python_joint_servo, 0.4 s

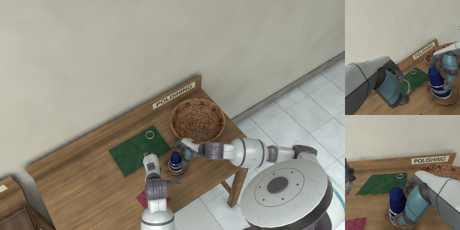R joints 42 41 -43 123 17 -65 89, 646 -66 77, 20 56 -81, 94 -33 0, 54, tips 21 7 153, 21 108 154, 9 54 93. L joints 33 21 -18 130 20 -77 17, 637 83 174, 30 -18 -94, -90 28 -34, 46, tips 20 -23 153, 29 -89 154, 5 -89 154. Torso joints 504. Base. Camera -5 421 1619, 46 -34 -82, -63 -78 -4
right.servo_j([0.730, 0.711, -0.753, 2.140, 0.288, -1.128, 1.561])
right.gripper.move(0.054)
right.move_thumb(0.021, 0.007, 0.153)
right.move_index(0.021, 0.108, 0.154)
right.move_middle(0.009, 0.054, 0.093)
left.servo_j([0.583, 0.362, -0.310, 2.274, 0.347, -1.344, 0.294])
left.gripper.move(0.046)
left.move_thumb(0.020, -0.023, 0.153)
left.move_index(0.029, -0.089, 0.154)
left.move_middle(0.005, -0.089, 0.154)
torso.move(0.504)
base.move(0.000, 0.000, 0.000)

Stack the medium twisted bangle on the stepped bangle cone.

right.servo_j([0.715, 0.709, -0.754, 2.136, 0.274, -1.117, 1.563])
right.gripper.move(0.051)
right.move_thumb(0.022, 0.010, 0.153)
right.move_index(0.021, 0.109, 0.154)
right.move_middle(0.008, 0.054, 0.093)
left.servo_j([0.715, 0.294, -0.453, 2.216, 0.348, -1.455, 0.254])
left.gripper.move(0.031)
left.move_thumb(0.024, -0.061, 0.143)
left.move_index(0.030, -0.064, 0.147)
left.move_middle(0.007, -0.076, 0.150)
